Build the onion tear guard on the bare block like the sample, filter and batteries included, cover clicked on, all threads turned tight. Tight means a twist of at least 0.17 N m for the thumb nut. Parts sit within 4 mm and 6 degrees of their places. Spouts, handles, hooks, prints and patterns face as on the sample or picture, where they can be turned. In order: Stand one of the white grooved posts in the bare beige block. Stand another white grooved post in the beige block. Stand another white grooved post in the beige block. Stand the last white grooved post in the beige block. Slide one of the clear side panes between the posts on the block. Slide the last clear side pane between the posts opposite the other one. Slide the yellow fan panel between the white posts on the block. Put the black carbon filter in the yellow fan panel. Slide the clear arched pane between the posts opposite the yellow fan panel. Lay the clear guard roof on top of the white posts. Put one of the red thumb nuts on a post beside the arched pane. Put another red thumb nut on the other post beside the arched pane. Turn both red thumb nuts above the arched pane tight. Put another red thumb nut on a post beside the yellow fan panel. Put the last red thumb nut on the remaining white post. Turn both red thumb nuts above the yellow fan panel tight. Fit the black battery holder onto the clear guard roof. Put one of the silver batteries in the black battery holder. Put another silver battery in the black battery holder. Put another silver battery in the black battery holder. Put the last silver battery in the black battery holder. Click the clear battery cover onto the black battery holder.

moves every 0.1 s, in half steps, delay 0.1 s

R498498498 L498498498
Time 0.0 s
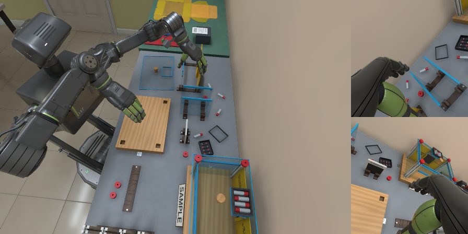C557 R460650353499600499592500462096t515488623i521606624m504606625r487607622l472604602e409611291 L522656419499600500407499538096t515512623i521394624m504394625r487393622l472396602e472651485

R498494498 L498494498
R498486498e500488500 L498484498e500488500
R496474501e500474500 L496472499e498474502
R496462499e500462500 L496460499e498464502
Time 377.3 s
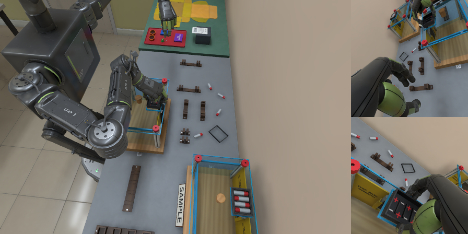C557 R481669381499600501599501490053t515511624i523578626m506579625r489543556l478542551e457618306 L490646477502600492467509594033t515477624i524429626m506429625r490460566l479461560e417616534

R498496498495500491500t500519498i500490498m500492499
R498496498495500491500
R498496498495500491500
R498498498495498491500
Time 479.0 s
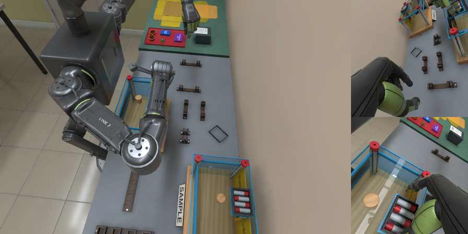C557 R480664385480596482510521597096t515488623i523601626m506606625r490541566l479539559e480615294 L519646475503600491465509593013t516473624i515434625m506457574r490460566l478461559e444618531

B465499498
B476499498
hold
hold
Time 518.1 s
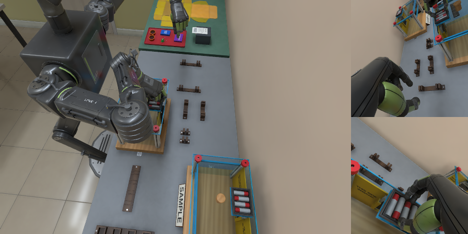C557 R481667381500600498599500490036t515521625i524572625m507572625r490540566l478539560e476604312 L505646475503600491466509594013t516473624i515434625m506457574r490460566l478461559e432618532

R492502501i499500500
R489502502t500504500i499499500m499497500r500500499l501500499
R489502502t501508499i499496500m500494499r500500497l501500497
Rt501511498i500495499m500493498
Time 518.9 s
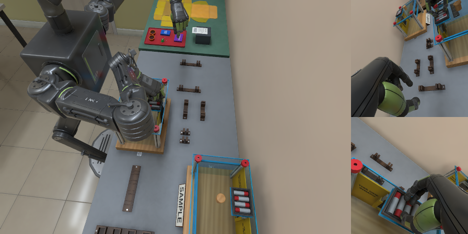C557 R480667382500600498599499490022t516531623i523569625m506568624r490540563l479539557e476604313 L505646475503600491466509594013t516473624i515434626m506457574r490460566l478461559e432618532

R498490498500502502500t499487501i500510501m500509501r500500501l500500501
R501484494501506504500i501509500
R504486488503514507500t500498500i500501500m500501500
R506492485505522509500t501501500i500498500
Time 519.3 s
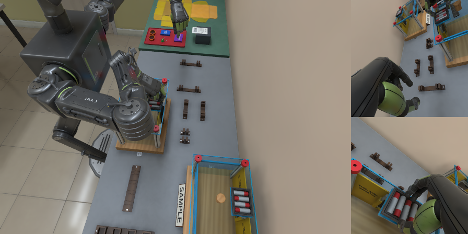C557 R479666382499600498599501489045t514517624i523578626m506577626r490540566l479539559e476603313 L505646475503600491466509594013t516473624i515434626m506457574r490460566l478461559e432618532

R509496483504526511500
R509496483504528513500
R509496483506528513500t500501500
R509496483506528513500
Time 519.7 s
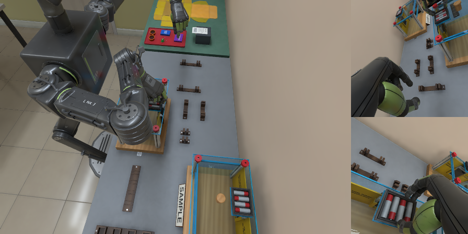C557 R481664379491600502595509470045t515517624i524577626m506577625r490540566l479539559e475604310 L505646475503600491466509594013t516473624i515434625m506457574r490460566l478461559e432618532

R507496481506526511500
R507494481504526511500
R507494481504528513500e492490487
R509496483504526513500e491478493
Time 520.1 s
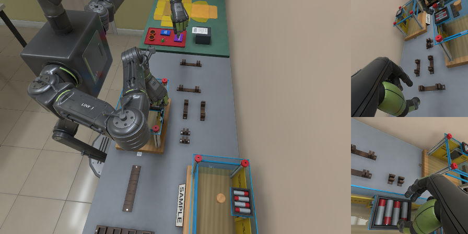C557 R483664376483598509586519453044t515517624i524577626m506577625r490540566l479539559e473606307 L505646475503600491466509594013t516473624i515434626m506457574r490460566l478461559e432618532

R506496485504524511500e491478493
R504500488505518507500e493490493
R501510492503512505500
R499520494
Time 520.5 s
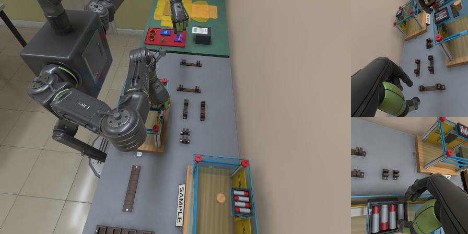C557 R484663373478596515575527440044t515517624i524577626m506577625r490540566l479539559e471602305 L505646475503600491466509594013t516473624i515434626m506457574r490460566l478461559e432618532

R499524496
R498520498
hold
hold
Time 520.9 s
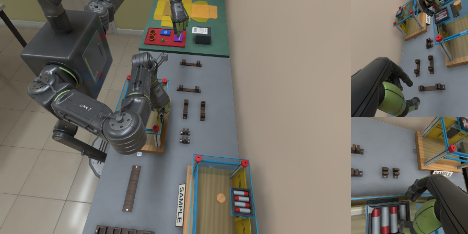C557 R485668373477596517573529437044t515517624i524577626m506577625r490540566l479539559e472605304 L505646475503600491466509594013t516473624i515434625m506457574r490460566l478461559e432618532

hold
R496498499
R494498501
R493498503
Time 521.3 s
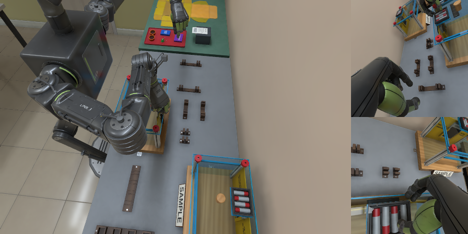C557 R485668373477596517573528438044t515517624i524577626m506577625r490540566l479539559e472605304 L505646475503600491466509594013t516473624i515434625m506457574r490460566l478461559e432618532

R491498505
R491498505
R491500505
R491500505
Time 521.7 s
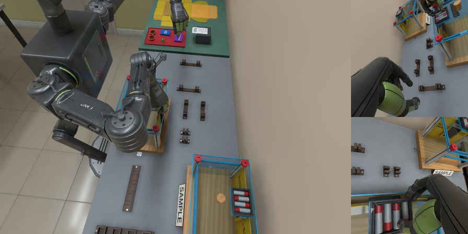C557 R483668374477596517573528438044t515517624i524577626m506577625r490540566l479539559e473605306 L505646475503600491466509594013t516473624i515434626m506457574r490460566l478461559e432618532

R491498505
R491498505
hold
R498498500500500500500i500498499m500497499
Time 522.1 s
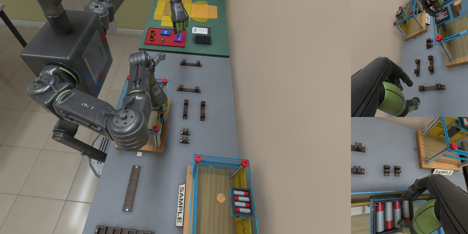C557 R482668375478596517573528437046t515517624i524578626m506579626r490540566l479539559e473605307 L505646475503600491466509594013t516473624i515434625m506457574r490460566l478461559e432618532

Ri500497499m500496499
Rm500495499
hold
Ri500498500
Rm501496500
R498498500t500494500i500504500m501502500 Lt500505500i500495500
R503500496502500500500t500487500i499513500m501511500 Lt500517500i500483500
